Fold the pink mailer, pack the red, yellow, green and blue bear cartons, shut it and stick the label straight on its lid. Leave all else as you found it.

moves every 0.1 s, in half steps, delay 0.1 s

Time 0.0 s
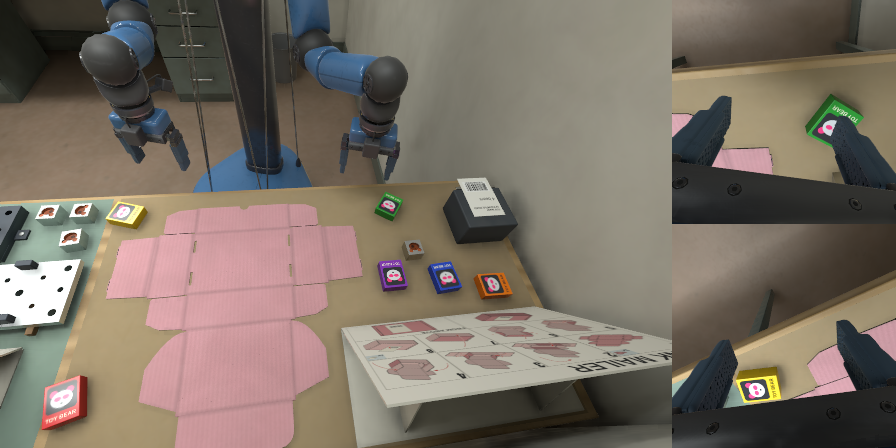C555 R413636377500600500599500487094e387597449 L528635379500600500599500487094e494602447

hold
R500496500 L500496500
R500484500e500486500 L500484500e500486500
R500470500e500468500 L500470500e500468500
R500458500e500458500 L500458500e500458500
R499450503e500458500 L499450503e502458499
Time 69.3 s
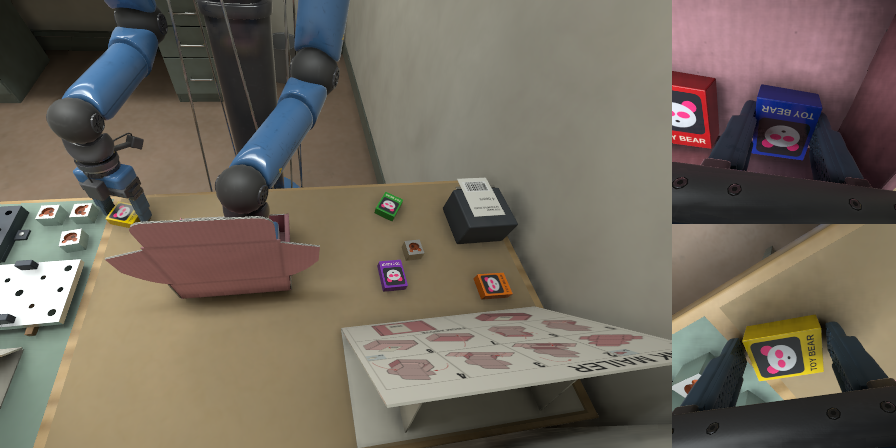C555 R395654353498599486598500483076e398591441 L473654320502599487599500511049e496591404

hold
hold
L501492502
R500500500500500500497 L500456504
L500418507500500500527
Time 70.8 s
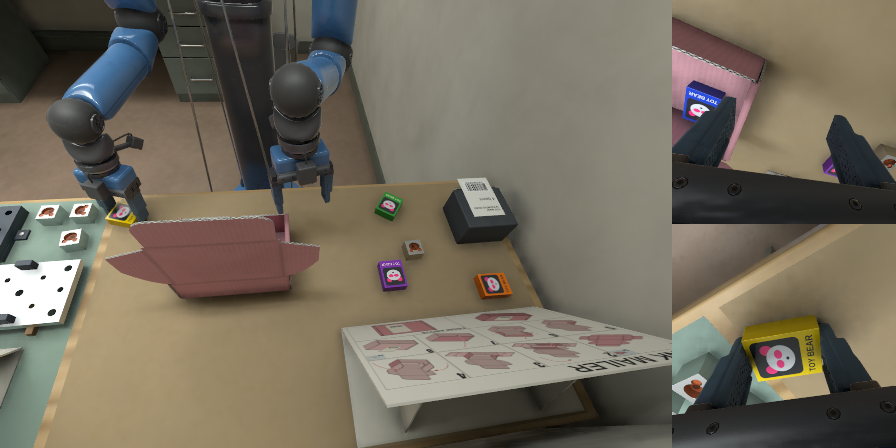C555 R395654352498599486598500483061e398591440 L495628349505599488592500539086e504594429

L570504570499464498500
L576508562501464497500
L586514547502464499500
L591520532500464500500
L594522521502466499500
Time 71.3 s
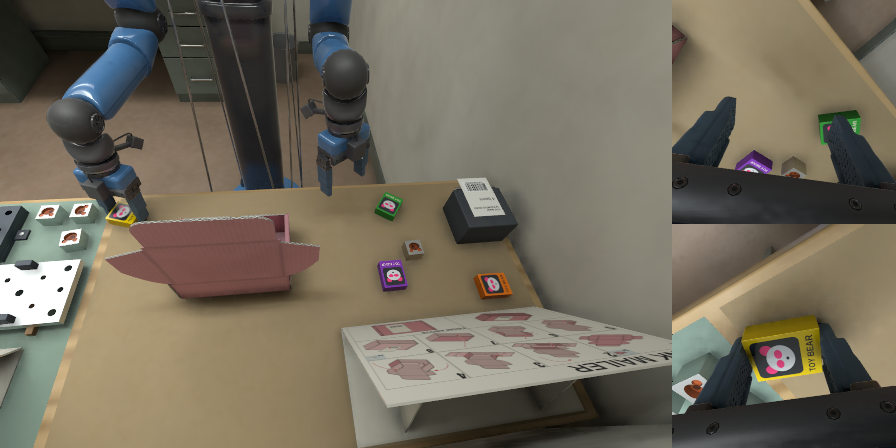C555 R395654353498599486598500483061e398591440 L517630366509599490573500568086e502592448

L596524517501464497500
L597524514501464497500
L592522513502468499500
L558514507500480500500
hold
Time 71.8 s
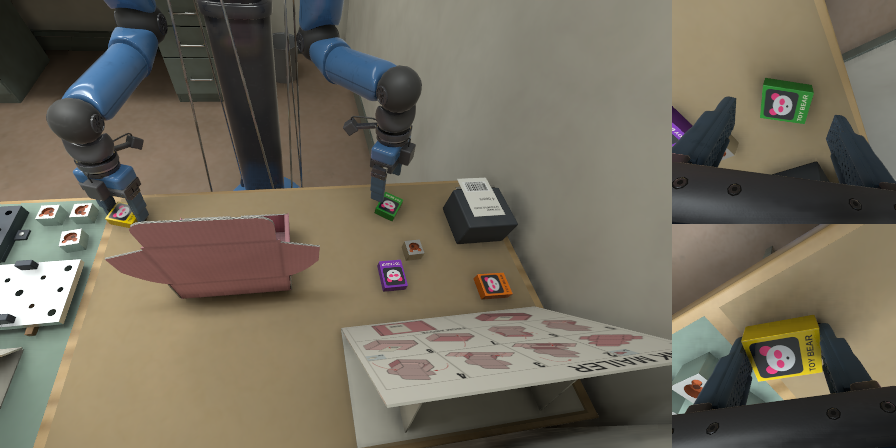C555 R395654353498599486598500483061e398591440 L542636370511599494548500588086e496593443

hold
L499498498501500497500
hold
hold
R503458501500498500500
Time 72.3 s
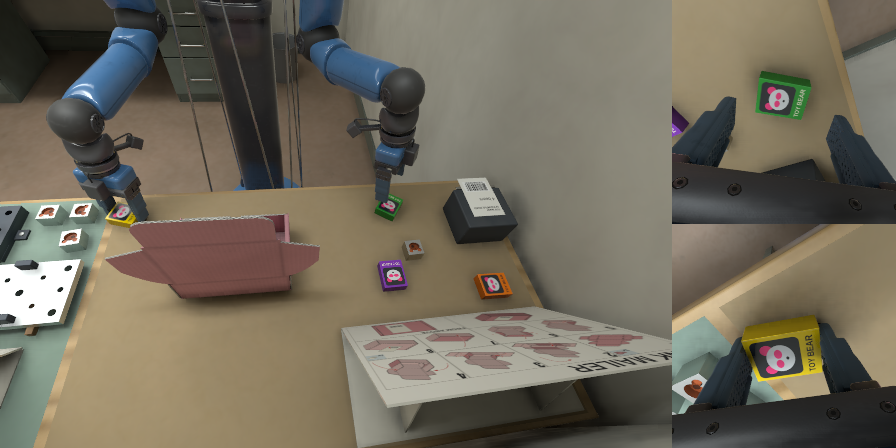C555 R395654353498599486598500483061e398591440 L543636370512599494546500589086e496593442

R505416501500496500500
R518406503501492502500
R537416504501490502500
R562438498502488499500
R581460491502486499500
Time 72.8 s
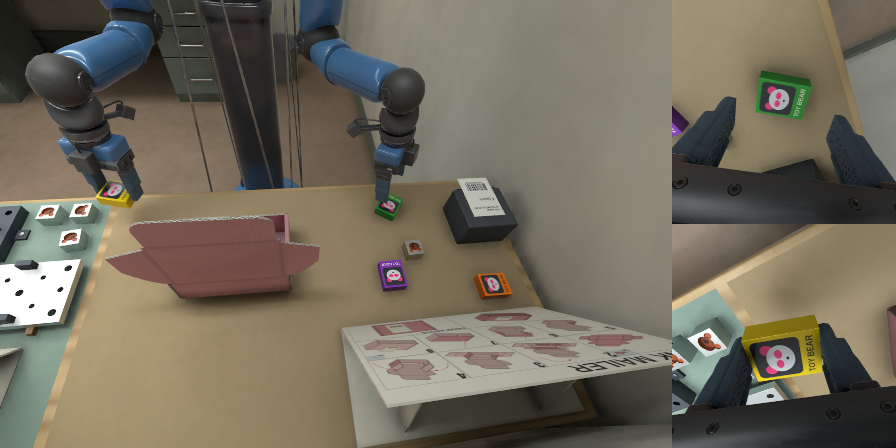C555 R401634353498599486599501489061e396591440 L543636370512599494547499588086e496593442

R590480479502486499500
R593494468501488497500
R591500462499488498500
R591502462499488498500
R591502462501486497500
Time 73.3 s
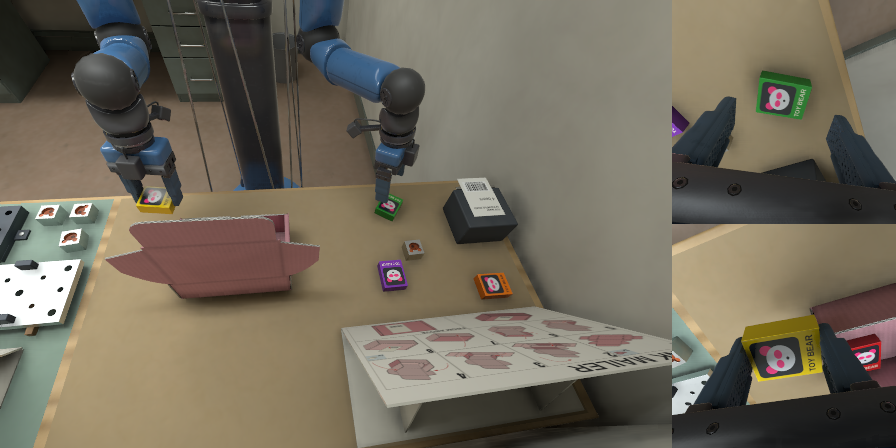C555 R425630345500599486600501501061e393594425 L543636370512599494547499588086e496593442

R590502460502486499500
R590502460500490500500
R585502463499492498500
R552502478
L500500500
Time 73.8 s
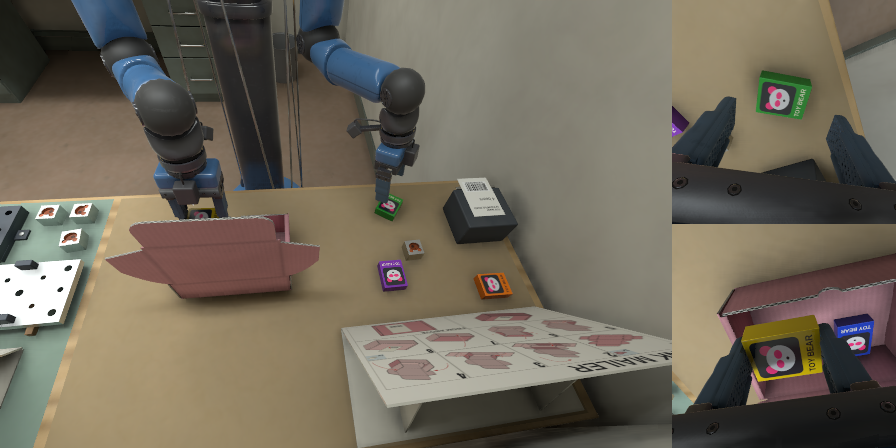C555 R449631335501599486599500511061e403594407 L543637370512599494547499588086e496593442

hold
R498498501
R499504498 L500504500500500500490
R500536493 L506532499
R501568490 L510558497500502500500
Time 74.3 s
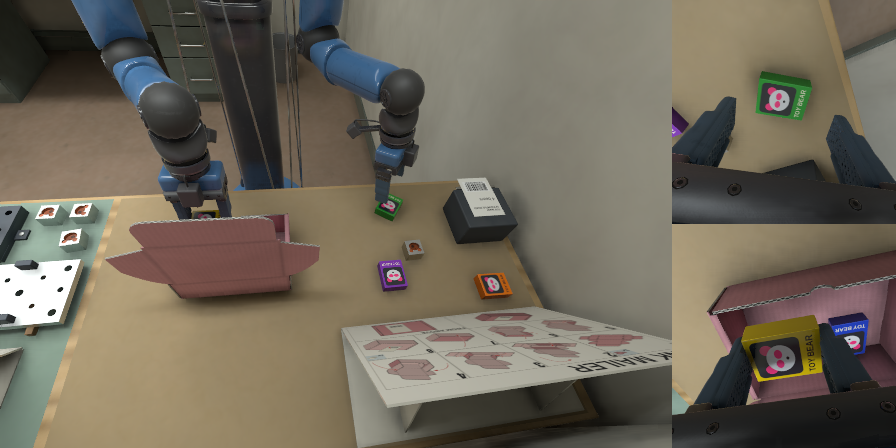C555 R449633334502599486599500511061e404594406 L543638370512599494547500588085e496593442

R501578490500498500500 L510562497
R500572493 L508552498
R501558497 L506542499
R502542499 L503534498
R500522500 L502520499
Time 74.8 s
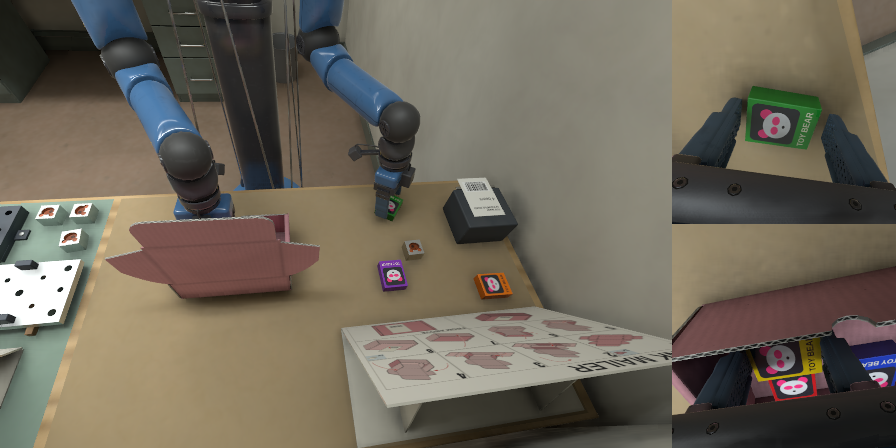C555 R449652333502599486599500512061e403594406 L545653369512599494547499588076e496593441

hold
hold
R500498500500500500510 L500498500500500500483
hold
hold
R500500500
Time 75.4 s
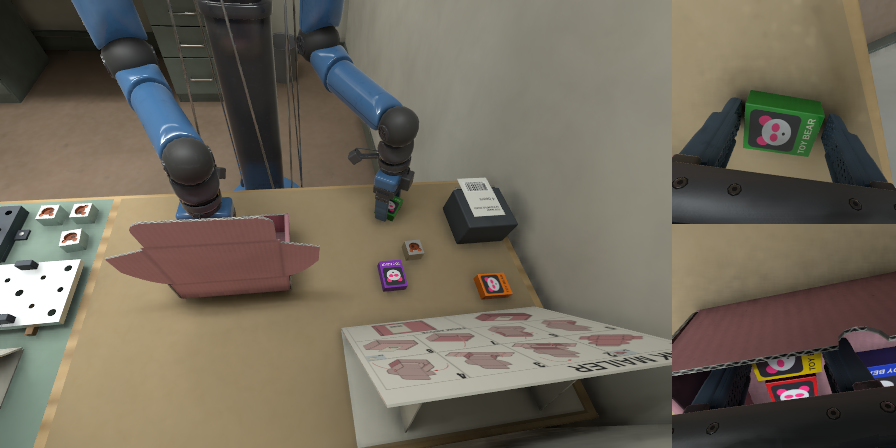C555 R449653332502599486599500512071e403594406 L545654369512599494547499588076e497593441

L500500500
hold
R500494500
R499460503498500501500
R499424505496500500500
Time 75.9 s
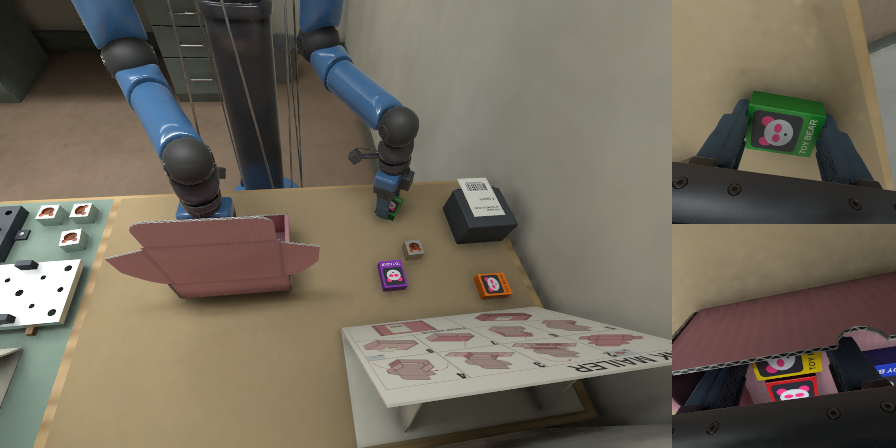C555 R449653332502599486599500512071e403594406 L545654369512599494547499588061e497593441

R498410508
R492412507496500500500
R469424502496500500500
R443440499497500499500
R424462494497500499500
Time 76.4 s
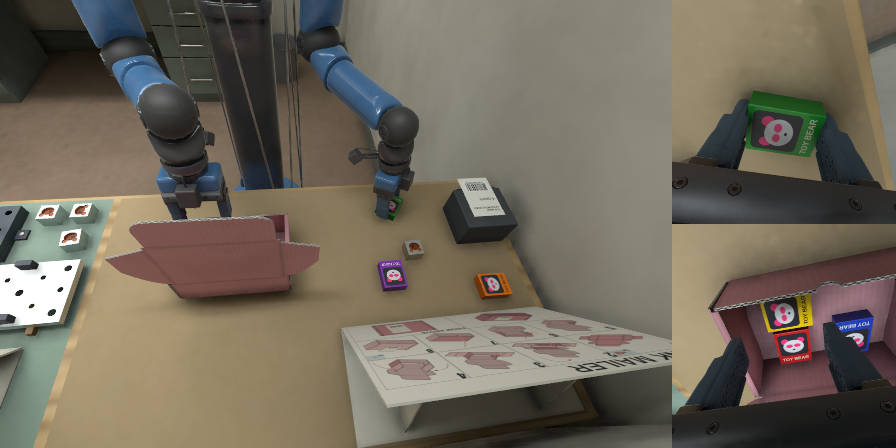C555 R446631334502598482599500512071e402594408 L545654369512599494547499588061e497593441

R413480491496500500500
R411486490496502500500
R411486490496502500500
R409488489494500501500
R409488489494500501500
